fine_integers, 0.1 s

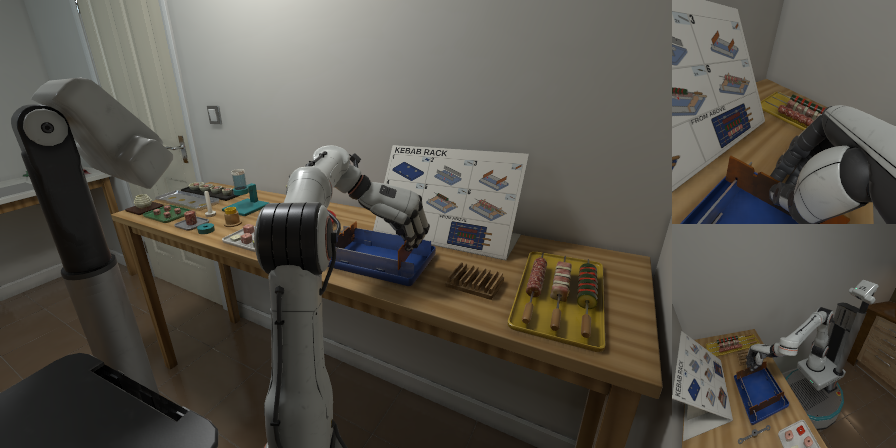R 663 56 93, 35 -10 -93, 13 -98 15, 0, tips 21 59 175, 29 78 178, 5 75 177, -18 73 172, -39 75 155. Base. Camera -237 -270 529, 79 49 -38, 50 -86 -7
66268,5621,9257,29550,2357,5297,0,2125,5903,17536,2923,7775,17767,478,7514,17750,-1787,7323,17237,-3884,7547,15548,0,0,0

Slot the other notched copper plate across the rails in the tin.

66256,5608,9351,29549,2364,5289,18,2294,9237,16009,2797,5582,16768,600,6502,17246,-1729,7055,17073,-3884,7545,15549,-14,22,0
